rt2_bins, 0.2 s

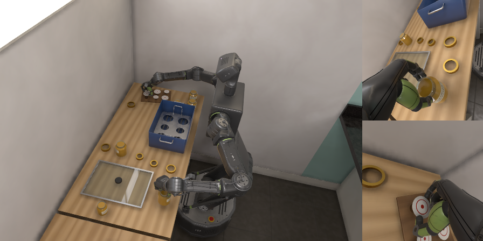R 602 -337 47, 0 -1 -100, 86 -51 0, 29, tips 16 16 108, 16 78 109, 6 44 65, -10 41 58, -22 41 52. L 242 505 127, -1 0 -100, -70 71 1, 45, tips 15 -17 124, 23 -77 125, 5 -77 126, -10 -40 60, -21 -39 54. Base. Camera 101 1281 1348, 10 -73 -68, -97 -21 9

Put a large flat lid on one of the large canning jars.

0 128 128 128 128 128 128 216 128 128 128 128 128 128 128 128 128 128 128 128 128 128 128 145 122 121 128 128 128 175 128 128 128 128 128 128 128 128 128 128 128 127 128 128 127 128 128 128
